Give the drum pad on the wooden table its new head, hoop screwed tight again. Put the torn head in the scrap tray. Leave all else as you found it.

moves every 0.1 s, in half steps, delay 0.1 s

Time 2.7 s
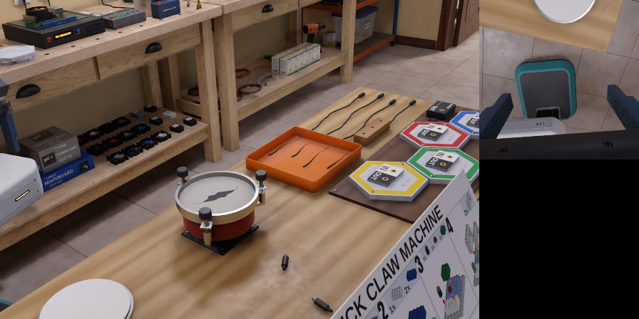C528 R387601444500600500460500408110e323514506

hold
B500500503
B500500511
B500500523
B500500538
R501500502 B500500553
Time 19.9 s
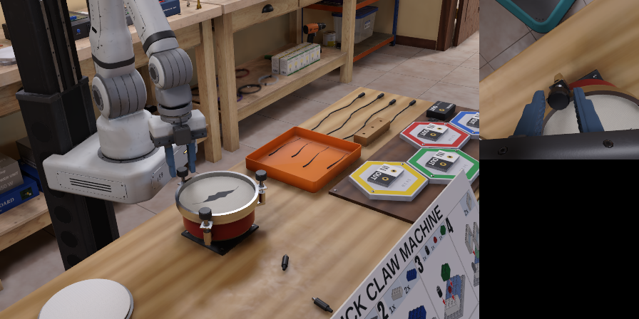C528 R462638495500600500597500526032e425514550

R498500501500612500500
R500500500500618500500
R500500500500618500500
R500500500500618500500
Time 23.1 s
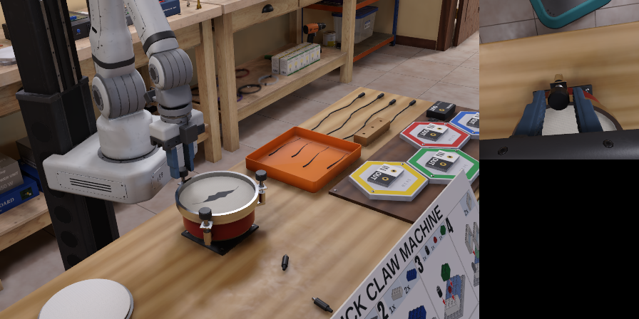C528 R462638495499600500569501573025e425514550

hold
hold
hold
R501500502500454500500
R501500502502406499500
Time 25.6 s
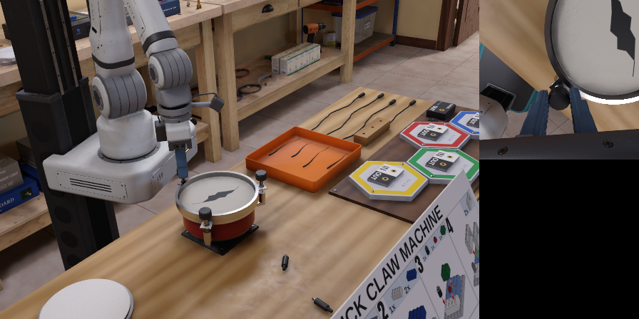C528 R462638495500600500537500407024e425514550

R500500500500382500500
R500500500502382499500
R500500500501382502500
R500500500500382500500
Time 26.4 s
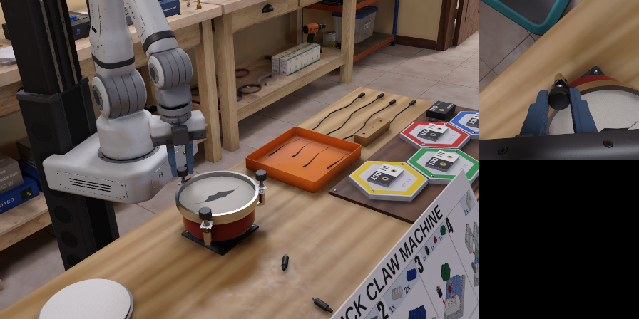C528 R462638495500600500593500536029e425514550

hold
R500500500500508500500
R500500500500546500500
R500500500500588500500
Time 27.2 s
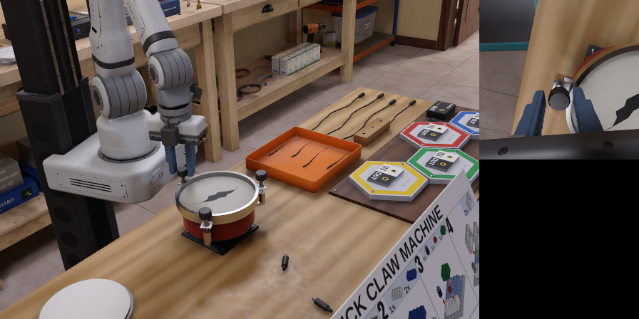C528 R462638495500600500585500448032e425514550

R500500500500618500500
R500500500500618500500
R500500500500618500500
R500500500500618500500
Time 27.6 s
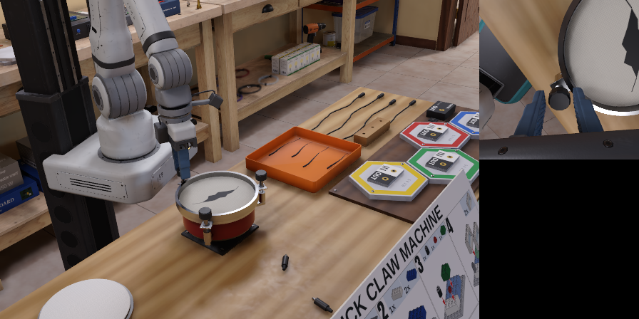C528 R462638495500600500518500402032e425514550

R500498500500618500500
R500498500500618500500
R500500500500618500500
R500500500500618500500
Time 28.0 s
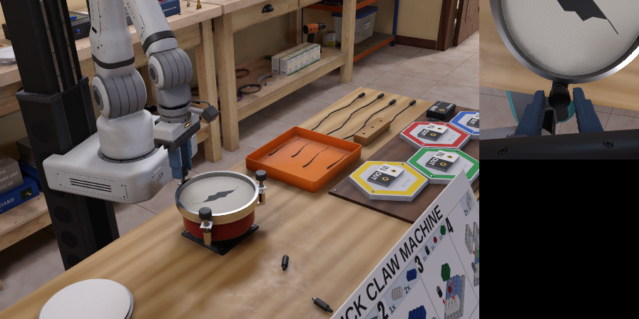C528 R462638495500600500439500420032e425514550

R500500500500618500500
R500500500500618500500
R500500500500616500500
R500500500500616500500
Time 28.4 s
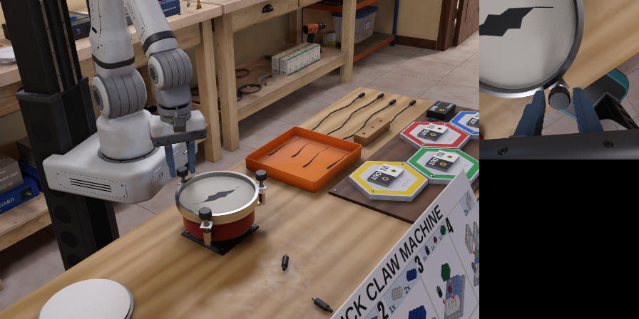C528 R462638495500600500400500491032e425514550

R500500500500618500500
R500500500500618500500
R500500500498618501500
R500498500498618501500
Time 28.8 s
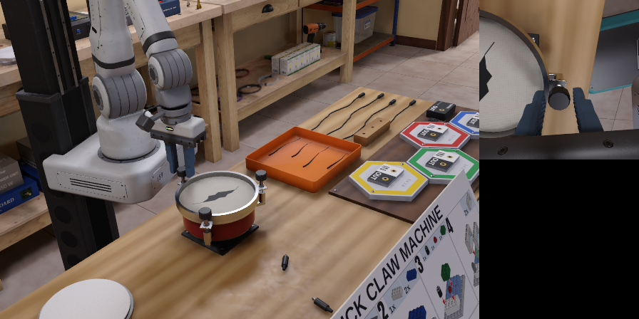C528 R462638495500600500427500568032e425514550

R501498502500618500500
R500500500500618500500
R500500500500618500500
R500500500500618500500
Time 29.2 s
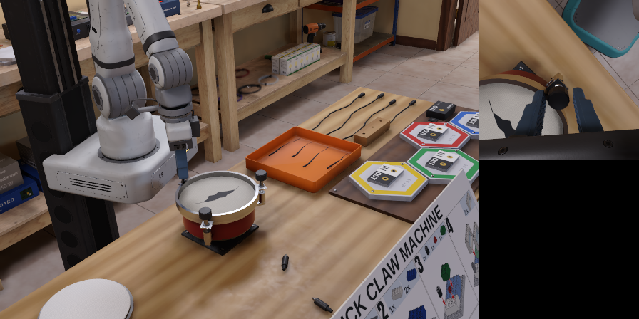C528 R462638495500600500501500600032e425514550

R500500500500618500500
R500500500498610501500
R500500500498572501500
hold
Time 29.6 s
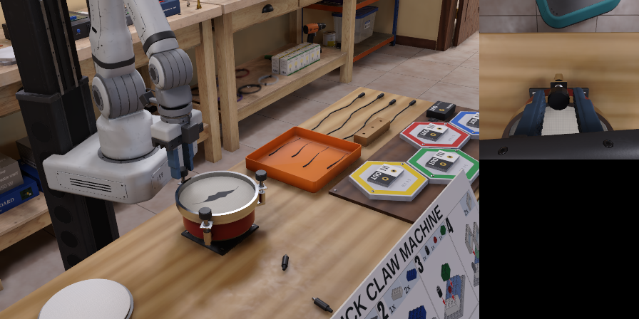C528 R462638495500600500567500574032e425514550

hold
R500500500500500500468
hold
hold
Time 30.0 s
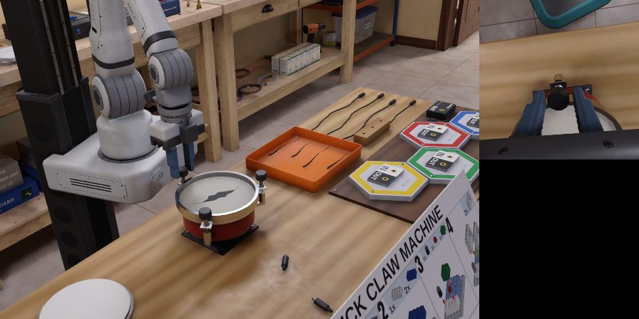C528 R462638495500600500568501573024e425514550

hold
hold
hold
R501500502500452500500
R501500502502406499500
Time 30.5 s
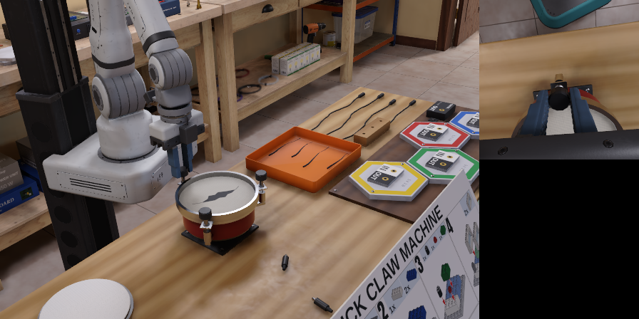C528 R462638495500600500567501574024e425514550

R501500502502384499500
R501500502502382499500
R501500502502380499500
R501500502502380499500
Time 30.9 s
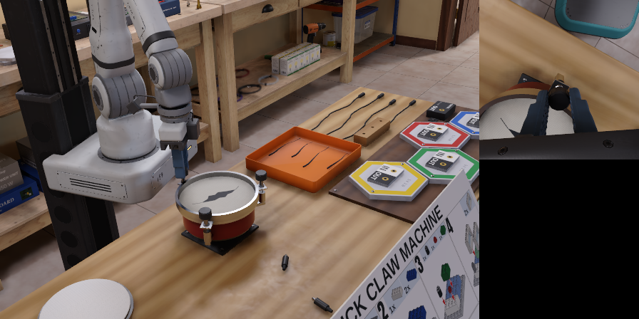C528 R462638495500600500493500600024e425514550

R501500502502380499500
R501500502502382501500
R501500502501382502500
R501500502502380501500
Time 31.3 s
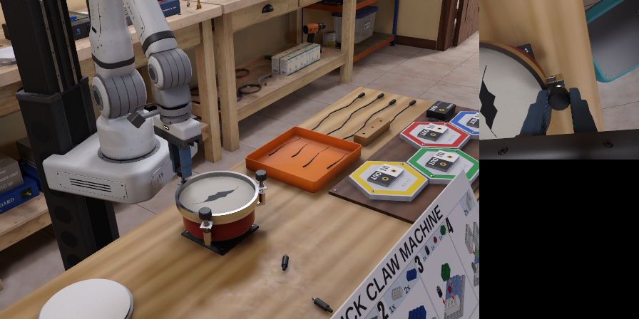C528 R462638495500600499421500562024e425514550

R501500502502380501500
R501500502502382501500
R501500502501382502500
R501500502501382502500
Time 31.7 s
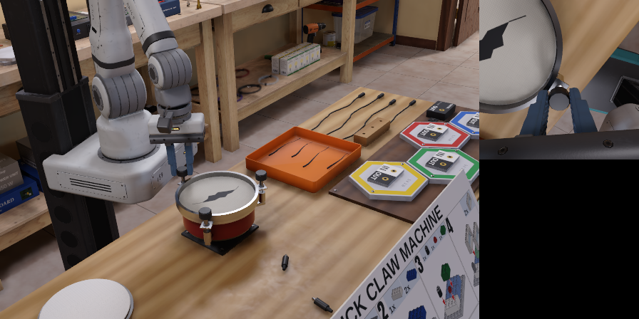C528 R462638495500600500402500482024e425514550

R501500502501382502500
R499500502501382502500
R499500502501380502500
R499500502501382502500
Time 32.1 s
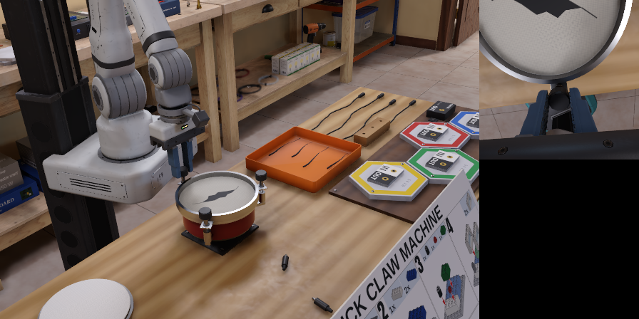C528 R462638495500600500447500415024e425514550

R499500502501382502500
R499500502501382502500
R499500502501382502500
R499500502501382502500
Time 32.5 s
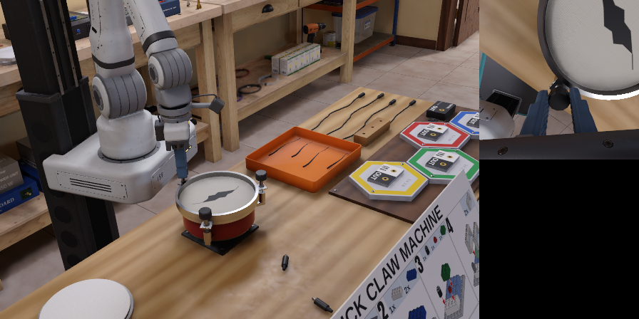C528 R462638495500600500528500404024e425514550

R499500502501382502500
R500500500500382500500
R500500500502382499500
R500500500501382502500
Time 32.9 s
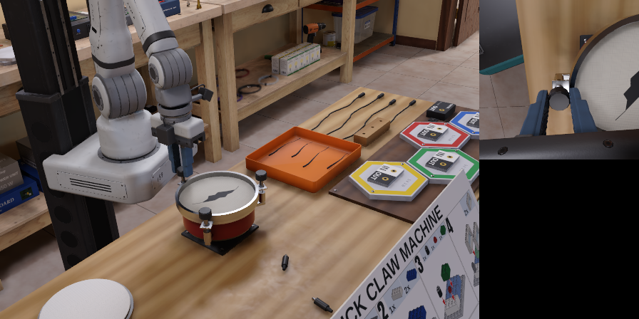C528 R462638495500600500590500456024e425514550

R500500500500382500500
R500500500500388500510
R500500500501428502508
R500500500500470500500
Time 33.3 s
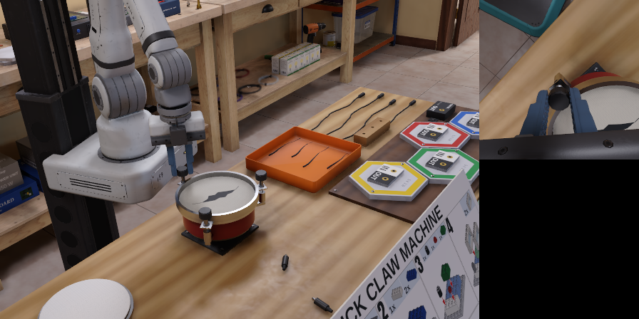C528 R462638495500600500594500533024e425514550

hold
R500500500500508500500
R500500500500548500500
R500500500500590500500
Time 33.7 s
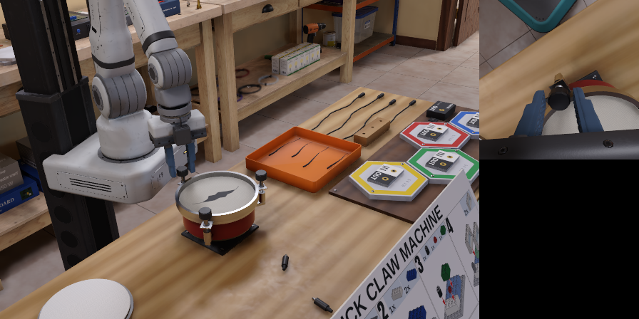C528 R462638495500600500594500534032e425514550

R500500500500614500500
R500500500500618500500
R500500500500618500500
R500500500500618500500
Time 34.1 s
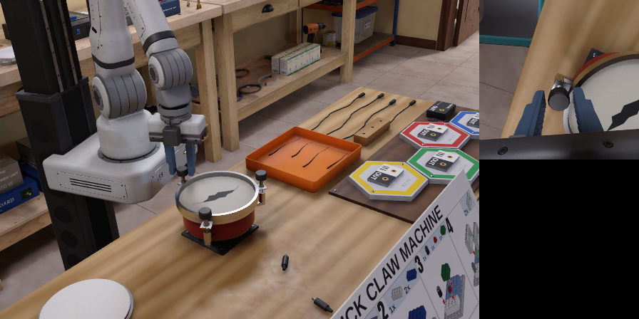C528 R462638495500600500590500457032e425514550

R500500500500618500500
R500500500500618500500
R500500500500618500500
R500500500500618500500
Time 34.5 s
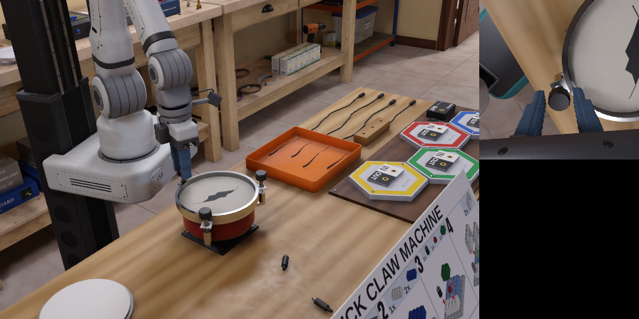C528 R462638495500600500529500404032e425514550

R500500500500616500500
R500498500500616500500
R501498502500618500500
R500500500500618500500
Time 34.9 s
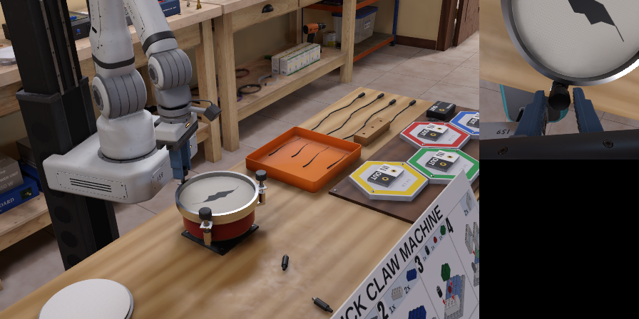C528 R462638495500600500449500414032e425514550

R500500500500618500500
R500500500500618500500
R500500500500618500500
R500500500500618500500
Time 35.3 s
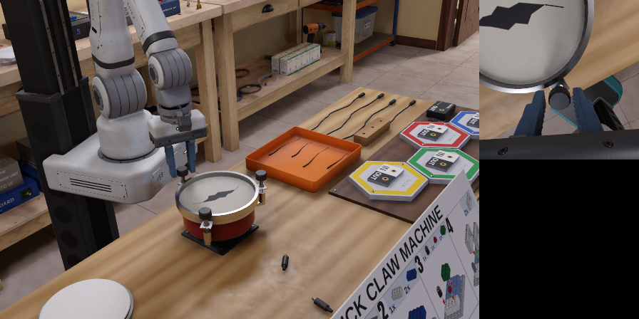C528 R462638495500600500402500481032e425514550

R500500500500618500500
R500500500500618500500
R500500500500618500500
R500500500500618500500
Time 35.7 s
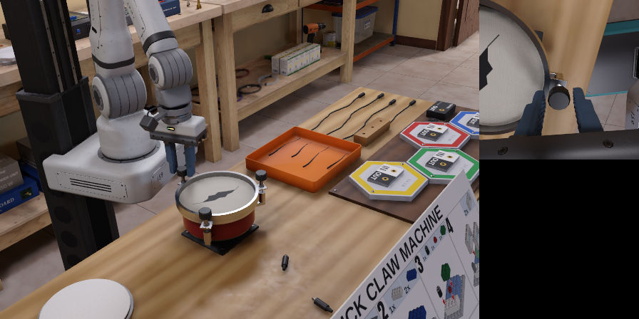C528 R462638495500600500420500560032e425514550

R500500500500618500500
R500500500498618501500
R500498500498618501500
R500498500500618500500
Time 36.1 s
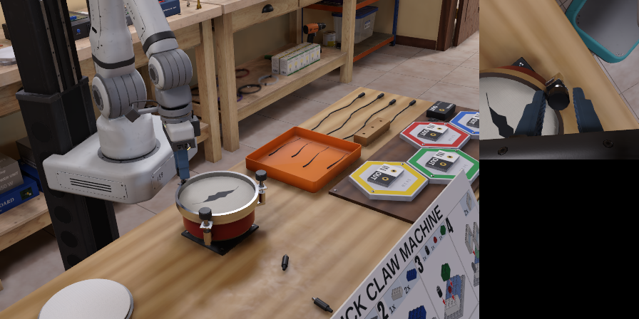C528 R462638495500600500491500600032e425514550

R500500500500618500500
R500500500500610500500
R500500500500570500500
R498500501500528500500
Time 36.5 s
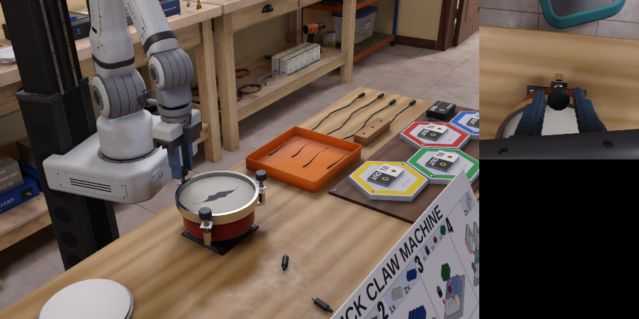C528 R462638495500600500564500577032e425514550

R500500500
R500500500500500500468
hold
R500500500
